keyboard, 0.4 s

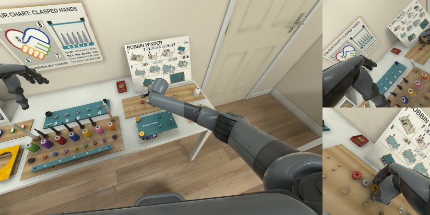R -54 628 561, 0 100 0, -31 0 95, 24, tips 16 26 124, 25 66 125, 6 68 125, -13 40 66. L -436 321 318, -1 100 0, 9 0 -100, 96, tips 17 13 122, 29 -106 123, 6 -107 125, -18 -107 121. Base. Head -5 52. Camera 645, 0 79 62, 100 0 0

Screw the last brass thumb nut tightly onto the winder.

R> x22 thumb 2 19 -6 index -1 -11 -3 middle 0 -10 -3 ring 0 0 -2
